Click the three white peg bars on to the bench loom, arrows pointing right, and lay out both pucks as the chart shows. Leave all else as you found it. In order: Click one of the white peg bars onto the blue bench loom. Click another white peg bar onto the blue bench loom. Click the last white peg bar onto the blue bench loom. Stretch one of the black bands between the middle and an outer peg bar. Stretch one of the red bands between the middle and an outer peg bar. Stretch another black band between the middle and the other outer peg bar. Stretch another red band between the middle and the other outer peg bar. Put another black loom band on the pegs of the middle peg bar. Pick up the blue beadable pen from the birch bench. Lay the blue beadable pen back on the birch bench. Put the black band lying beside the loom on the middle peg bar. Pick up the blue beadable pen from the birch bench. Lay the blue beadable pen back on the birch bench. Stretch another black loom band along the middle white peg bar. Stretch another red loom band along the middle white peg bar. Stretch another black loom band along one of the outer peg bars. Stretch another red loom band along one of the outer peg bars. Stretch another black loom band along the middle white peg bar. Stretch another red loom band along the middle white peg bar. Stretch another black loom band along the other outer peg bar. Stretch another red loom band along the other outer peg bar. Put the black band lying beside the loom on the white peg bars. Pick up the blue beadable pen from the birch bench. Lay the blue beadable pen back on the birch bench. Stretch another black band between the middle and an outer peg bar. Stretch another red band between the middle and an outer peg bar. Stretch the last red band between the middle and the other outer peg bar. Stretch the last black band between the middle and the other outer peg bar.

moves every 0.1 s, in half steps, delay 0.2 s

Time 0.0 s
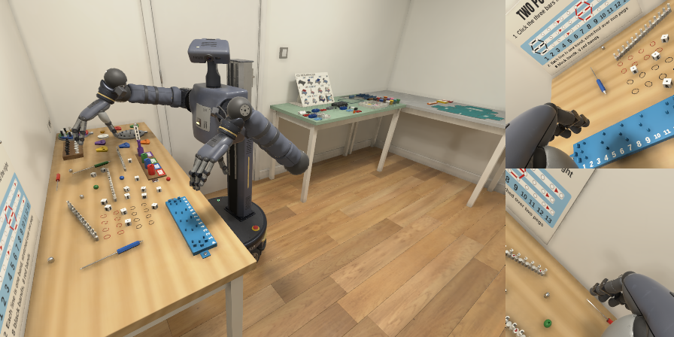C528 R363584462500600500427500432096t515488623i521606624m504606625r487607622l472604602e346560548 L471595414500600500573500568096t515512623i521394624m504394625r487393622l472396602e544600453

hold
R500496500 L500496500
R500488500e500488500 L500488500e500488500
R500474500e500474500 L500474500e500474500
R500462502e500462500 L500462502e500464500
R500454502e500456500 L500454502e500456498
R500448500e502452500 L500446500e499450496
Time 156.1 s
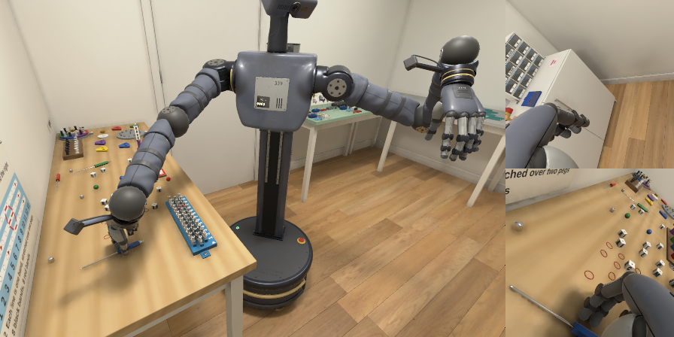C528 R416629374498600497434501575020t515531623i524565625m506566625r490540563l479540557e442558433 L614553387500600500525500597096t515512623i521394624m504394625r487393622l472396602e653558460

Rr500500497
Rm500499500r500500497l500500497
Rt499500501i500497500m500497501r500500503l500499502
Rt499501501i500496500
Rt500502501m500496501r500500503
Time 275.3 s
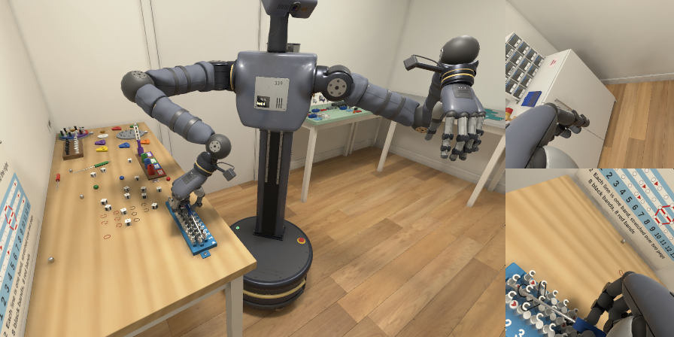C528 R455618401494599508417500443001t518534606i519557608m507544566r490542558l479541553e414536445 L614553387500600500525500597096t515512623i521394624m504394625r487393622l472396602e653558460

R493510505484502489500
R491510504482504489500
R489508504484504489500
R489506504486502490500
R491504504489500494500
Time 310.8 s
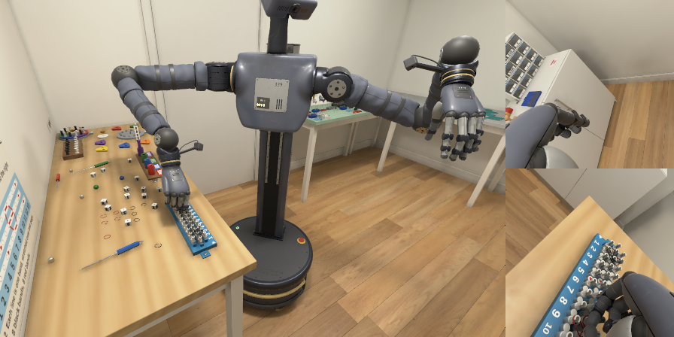C528 R446623413481598501554512416000t518541606i519552608m507544567r490542560l478541554e389537482 L614553387500600500525500597096t515512623i521394624m504394625r487393622l472396602e653558459

R503500506482498522500
R501500508481498520500
R499500508482498515500
R494500513485498507500
R491502516490498500500
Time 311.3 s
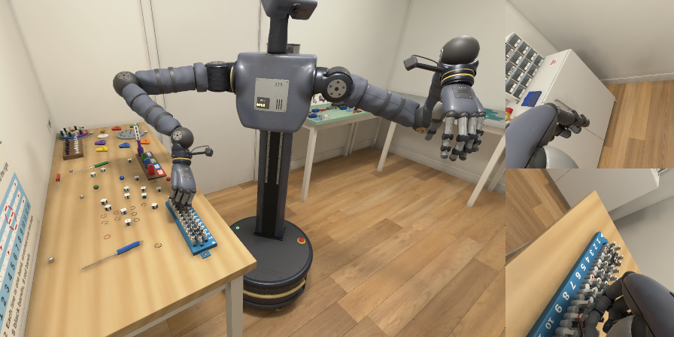C528 R446623414462591485554508416000t518541606i519552608m507544567r490542560l478541554e389542482 L614553387500600500525500597096t515512623i521394624m504394625r487393622l472396602e653558459

R489502516491500496500
R490500512
R491500504498500498500
R491500498
R491500496
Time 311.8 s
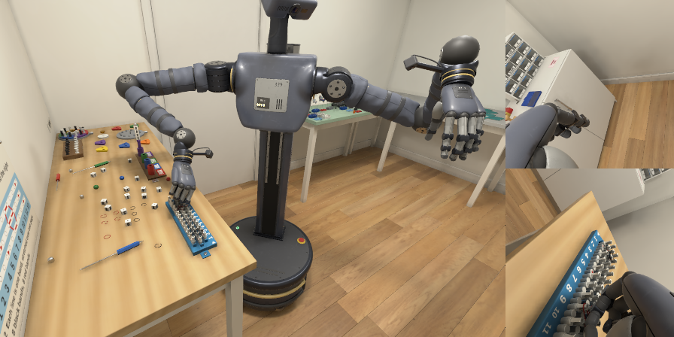C528 R443623417463590477554501416000t517541606i519553608m507544567r490542560l478541554e388544489 L614553387500600500525500597096t515512623i521394624m504394625r487393622l472396602e653558459

R491500496
Re500492498
hold
hold
hold
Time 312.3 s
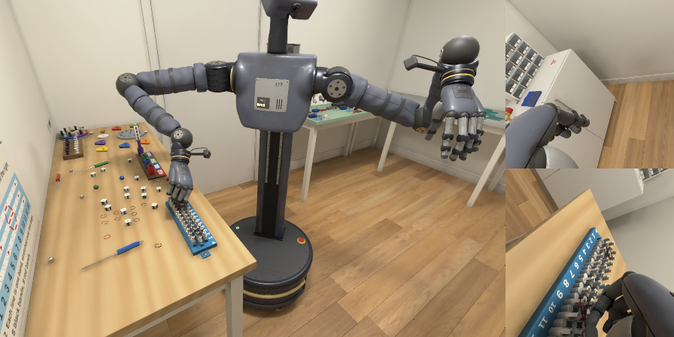C528 R442623416463590477554501416000t517541606i519553608m507544567r490542560l478541554e388542489 L614553387500600500525500597096t515512623i521394624m504394625r487393622l472396602e653558459

R498500498
R495502495500500498500
R493502493503500493500
R492502491508500486500
R494504489512500479500
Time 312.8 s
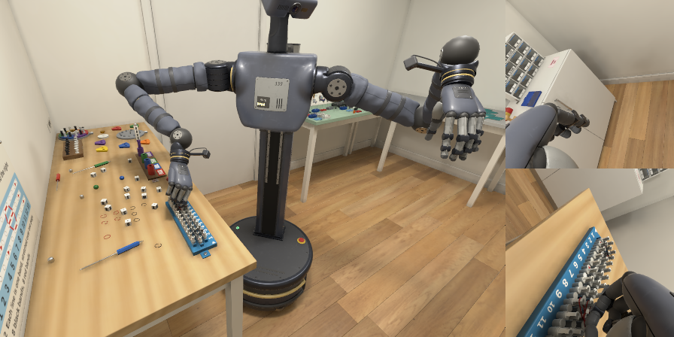C528 R442623416465591477554500416000t517541605i519552608m507544567r490542560l478541554e387542490 L614553387500600500525500597096t515512623i521394624m504394625r487393622l472396602e653558459

R496504491516500475500t501503499i501497498m500500499r500500499
R499502494514500479500i501496498r500500498l501500499
R499500496509500484500m500500498r500501498l501500498
R500500498504500491500m500501498r500501498
Rm500501498r500501498l500501499
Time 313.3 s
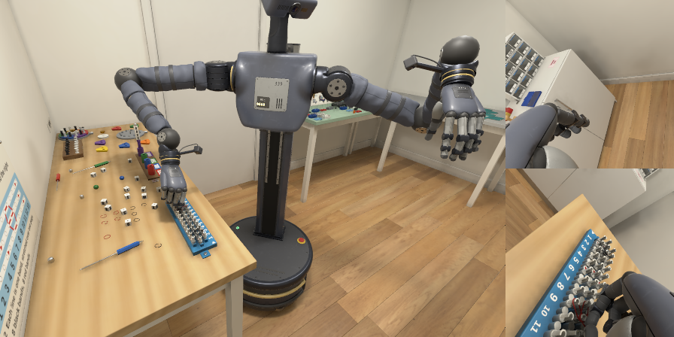C528 R441624414482598488554500416000t517541605i520552608m507544566r490542559l479541553e387538490 L614553387500600500525500597096t515512623i521394624m504394625r487393622l472396602e653558459

R500500500l500501499
Rm500500499
hold
Rt500501499i500498498m500499502r500499502l501499501
Rt500498500i499503499m500499507r500498504l500499503
Rt500495501i499506500m500499508r500498508l500499504
Rm500500504l500499503
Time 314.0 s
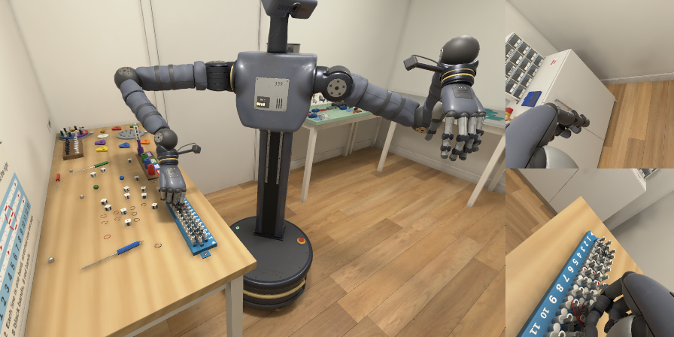C528 R441624414483598489554500416000t517541605i519552608m507544565r490542558l479541552e387538490 L614553387500600500525500597096t515512623i521394624m504394625r487393622l472396602e653558459

Rm499500502
Rt500497501m499500502r500500502l500500502
Rl500500502
Rm500500502
R500498500l500500502
R502496500t500499501m500500501
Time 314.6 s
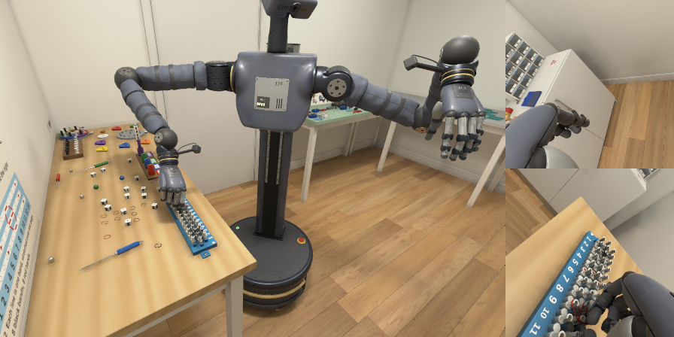C528 R442624414483598489554500416000t517536606i519557607m506543573r490540566l478540557e387538490 L614553387500600500525500597096t515512623i521394624m504394625r487393622l472396602e653558459

R502488500
R500482500500502500500t500501500l501499501
R484482503499510496500
R466484504501518494500
R447490508501526492500
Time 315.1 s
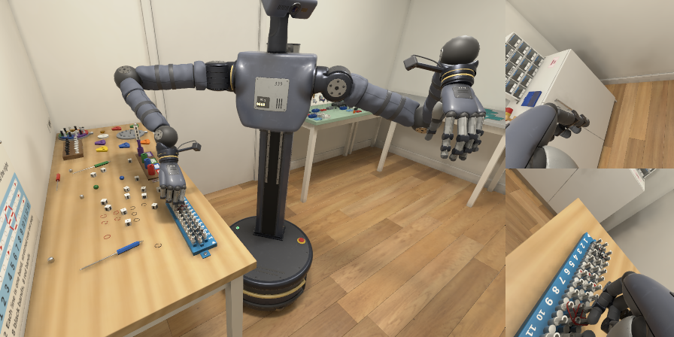C528 R441621414483598489553500415000t517536607i518558608m506543574r490540566l479539560e387537490 L614553387500600500525500597096t515512623i521394624m504394625r487393622l472396602e653558459

R434496508498532490500
R428502509498536488500
R426506509498536488500
R429518511500534488500
R430528509498534490500
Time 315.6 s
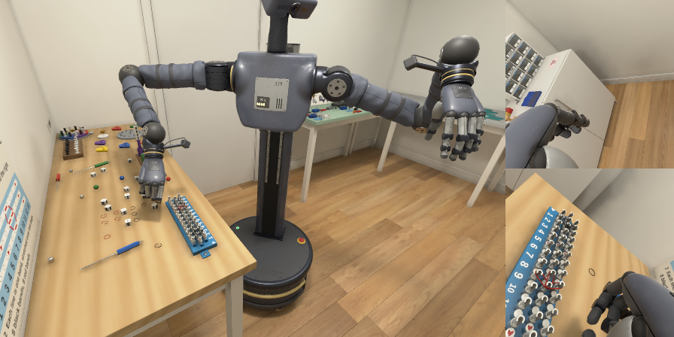C528 R424620416490599492525495403000t517536607i518558608m506543574r490540566l479539560e385537505 L614553387500600500525500597096t515512623i521394624m504394625r487393622l472396602e653558459

R432536508498534490500
R437536510500532490500
R450528507501526492500
R466520504499518494500e500502500
R484510501e500498498
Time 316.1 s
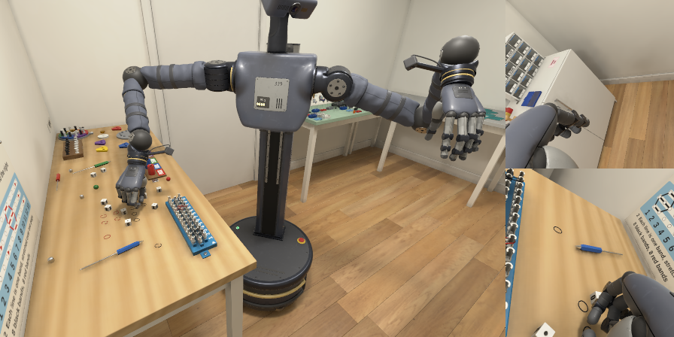C528 R408628418498600494495494400000t517536607i518558608m506543574r490540566l479539560e385539510 L613553387500600500525500597096t515512623i521394624m504394625r487393622l472396602e653558459

R494504501500504500500e500498498
hold
R502500500500500500500
hold
R500504500
R500510498
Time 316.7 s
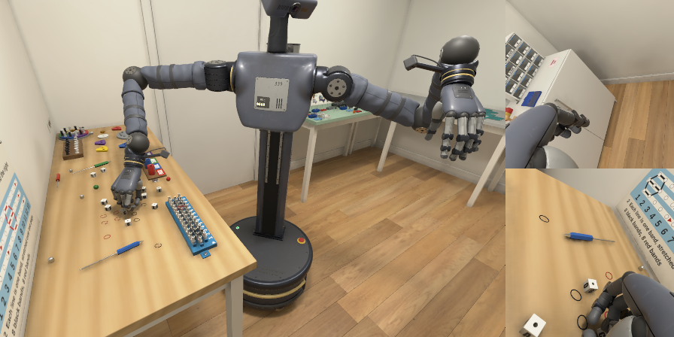C528 R406630418499600493491493401000t517536607i518558608m506543574r490540566l479539560e385539509 L614553387500600500525500597096t515512623i521394624m504394625r487393622l472396602e653558459

R502514498
R502516498
R500516498
R500514500
R500510500
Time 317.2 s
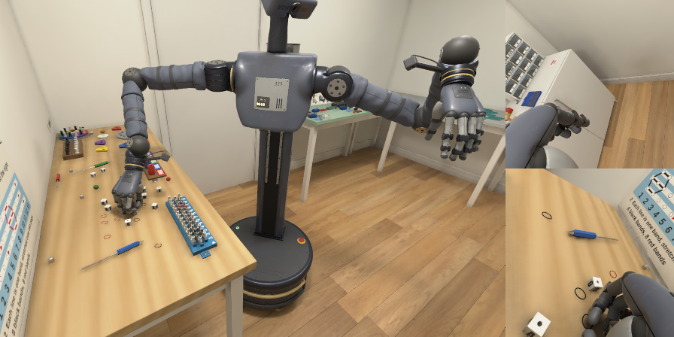C528 R406633418499600493491493401000t517536607i518558608m506543574r490540566l479539560e385540507 L614553387500600500525500597096t515512623i521394624m504394625r487393622l472396602e653558459

R500506500
hold
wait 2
R500500500t500502500i500496500
Rt500503500i500495500
hold
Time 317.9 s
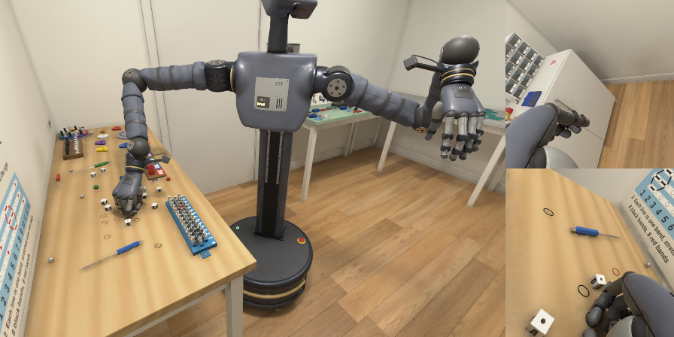C528 R406634418499600493491493401000t517537606i518557608m506543574r490540566l479539560e385541507 L614553387500600500525500597096t515512623i521394624m504394625r487393622l472396602e653558459

Rt500503501i501495500
R500500500t500503500i501495499
Rt500503500
Rt500504500i500495499
hold
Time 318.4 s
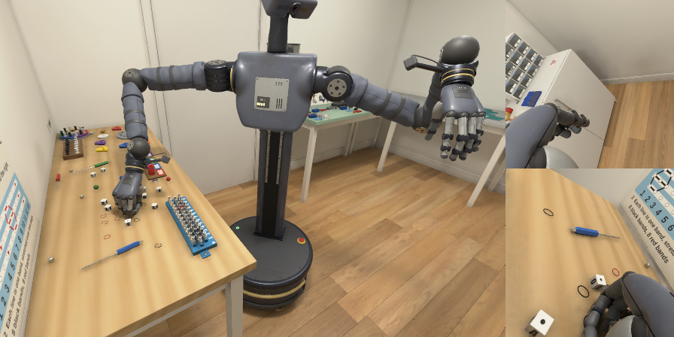C528 R406634418499600493491493401000t517540607i519552608m506543574r490540566l479539560e385541507 L614553387500600500525500597096t515512623i521394624m504394625r487393622l472396602e653558459

Rt500502499i500499499
Rt501503497i501497497r500500499l500500499
Rt501505496i501495496m500500497r500500497l500500497
Rt501505497
Rm500500497r500500497l501500497
Rm500500497r500500497l501501498
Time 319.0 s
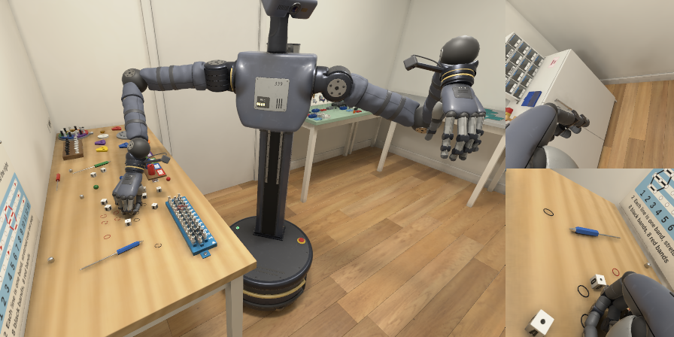C528 R406634418499600493491493401000t517541606i519551608m506543572r490540564l479539558e385541507 L614553387500600500525500597096t515512623i521394624m504394625r487393622l472396602e653558459

Rm500500497r500500497l501501498
Rt501505498m500500497r500500497l500500498
R500496500m500500497r500501498l500500498
R500492500t501504498
R504484497i501496498m500501499l500501499
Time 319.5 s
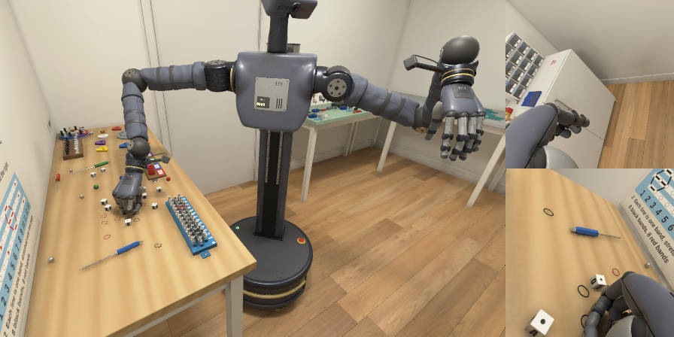C528 R406634418499600493491493401000t517541607i519551608m506544567r491540560l479540554e385541507 L614553387500600500525500597096t515512623i521394624m504394625r487393622l472396602e653558459

R509474494r499501499l500501500
R517464491r499501500
R524458487
R535460479m500500501
R546466475
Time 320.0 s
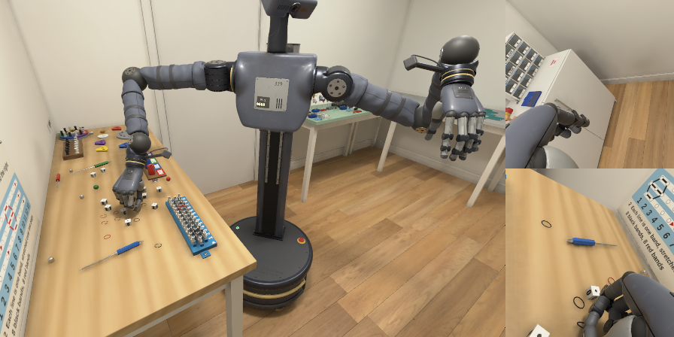C528 R409627416499600493491493401000t517541607i520551608m506544566r490541559l479541553e385539508 L614553387500600500525500597096t515512623i521394624m504394625r487393622l472396602e653558459

R555470470500498498500l500499501
R559474467e502496455
R550480473500500500500e504496455
R537486479e502496467
R521494490r500500501
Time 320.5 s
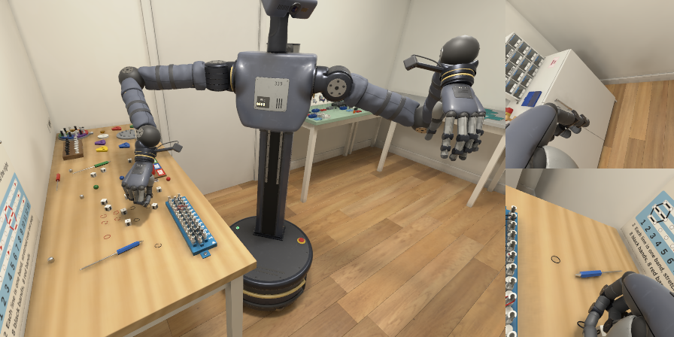C528 R422619409499600493492493401000t517541607i520551608m506544567r490542559l478540554e386538499 L614553387500600500525500597096t515512623i521394624m504394625r487393622l472396602e653558459

hold
hold
R498500500
hold
hold
R517498491500492500500
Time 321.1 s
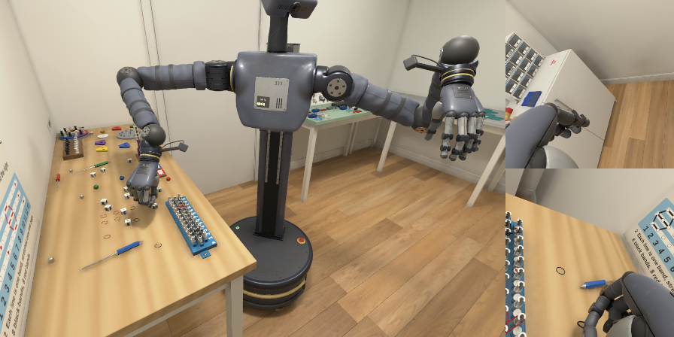C528 R425618407499600493491493401000t517541607i520551608m506544567r490541560l478540555e386538496 L614553387500600500525500597096t515512623i521394624m504394625r487393622l472396602e653558459

R537498479502484502500
R559498465507476503500
R573498456509470502500
R581496453508466501500e525482412
R583496452508466501500
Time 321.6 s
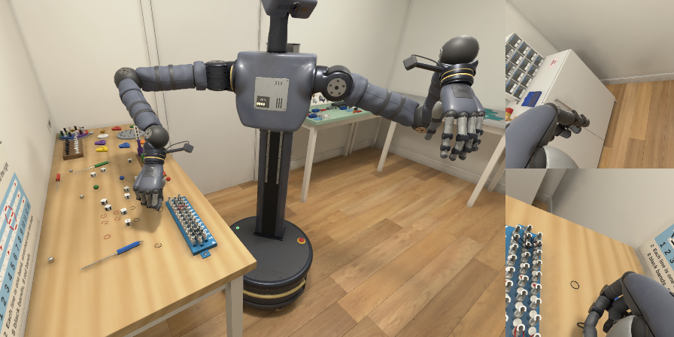C528 R436618401499600497508497400000t517541607i520551608m506544567r490541560l478540555e388538485 L613553387500600500525500597096t515512623i521394624m504394625r487393622l472396602e653558459

R581494453507466503500
R581496455509466502500
R581496453508466501500
R581496453506466501500e556480419
R570502459506470501500e553484431
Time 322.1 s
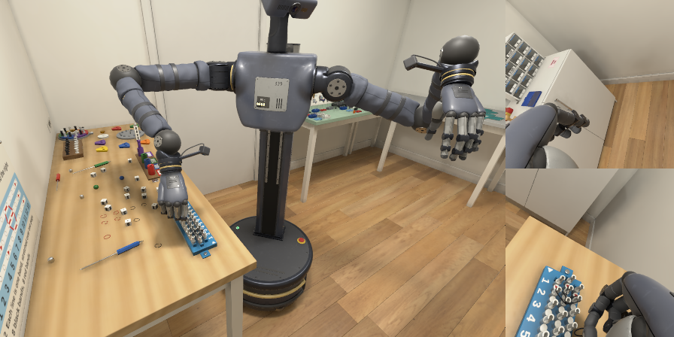C528 R458617389497600504538505408000t517541607i520551608m506544567r490541560l478540555e399533461 L614553387500600500525500597096t515512623i521394624m504394625r487393622l472396602e653558459

R557508467506476501500e547498445
R533518482502486500500e530508466
R511526496500494500500e514514485
R499526504
R497516505
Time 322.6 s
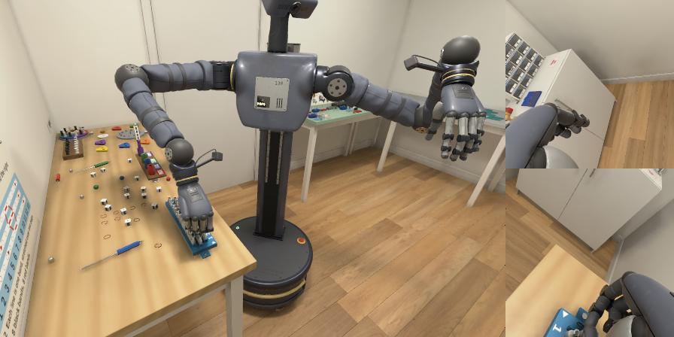C528 R470620382495600508555509417000t517541607i520551608m506544567r490541560l478540555e409532449 L614553387500600500525500597096t515512623i521394624m504394625r487393622l472396602e653558459

R494510509
R494506511
R496504511498500502500
R498502511495500507500
R500500510490498514500
